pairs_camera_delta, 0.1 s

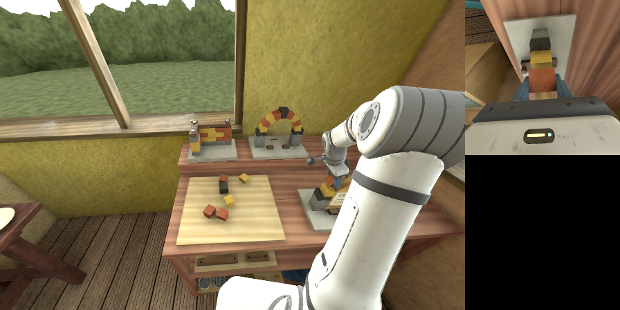R 435 109 704, 34 72 60, -3 -63 78, 48. Base. Head 8 39. Camera 753, 0 -77 -63

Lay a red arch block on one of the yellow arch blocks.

position x=+2 y=+2 z=+2 rotation rx=+0.3 ry=+0.2 rz=+0.3 grip=-8 | base forward=+0 left=+0 turn_left=+0.0
